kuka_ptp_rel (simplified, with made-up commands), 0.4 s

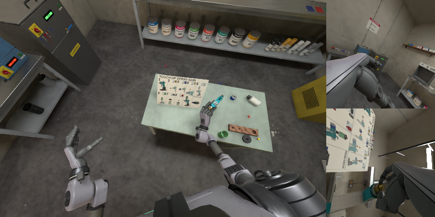R joints -13 15 56 -139 -71 107, 384 -442 198, 46 -89 2, 69 36 63, 8, tips 13 30 108, 22 62 111, 5 45 63, -12 43 56, -28 40 51. L joints -40 23 139 -36 -25 121, 383 286 452, 78 -52 -36, -61 -76 -22, 96, tips 15 12 123, 26 -105 124, 5 -106 125, -16 -106 122, -40 -102 103. Torso joints 711. Base. Head -18 69. Camera 213 -17 958, 34 -11 -93, -31 -95 0

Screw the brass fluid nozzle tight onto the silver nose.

R: PTP_REL {A1 -6.59, A2 2.59, A3 13.26, A4 4.53, A5 17.99, A6 -22.00}
R: GRIP(18.8)
R: SET_thumb({thumb_x 2.1, thumb_y -4.7, thumb_z -0.2})
R: SET_index({index_x 1.2, index_y 10.3, index_z -0.5})
R: SET_middle({middle_x 0.0, middle_y -0.1, middle_z 6.2})
R: SET_ring({ring_x -0.2, ring_y -2.7, ring_z 5.7})
R: SET_little({little_x -0.3, little_y -0.6, little_z 3.7})
L: PTP_REL {A1 0.02, A2 0.10, A3 -0.02, A4 -0.05, A5 -0.04, A6 0.12}
